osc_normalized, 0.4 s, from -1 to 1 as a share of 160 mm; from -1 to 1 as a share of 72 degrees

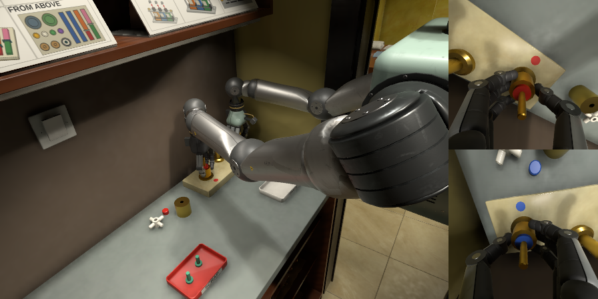R 719 -216 70, 0 -2 -100, -4 100 -2, 35, tips 0 -26 145, 23 17 145, 0 27 147, -23 17 145. L 695 16 69, -1 0 -100, -56 83 1, 37, tips 0 26 145, 23 -18 145, 0 -28 147, -23 -17 144. Base. Camera 13 564 664, 62 -60 -51, -73 -68 -9

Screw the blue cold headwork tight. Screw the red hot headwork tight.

[-0.009, 0.001, -0.001, -0.002, -0.010, -0.601, 0.67, 0.000, 0.000, 0.000, 0.000, 0.000, 0.000, 0.000, 0.000, 0.000, 0.000, 0.000, 0.000, 0.007, 0.000, -0.003, -0.006, -0.002, -0.603, 0.66, 0.000, 0.000, 0.000, 0.000, 0.000, 0.000, 0.000, 0.000, 0.000, 0.000, 0.000, 0.000, 0.000, 0.000, 0.000]
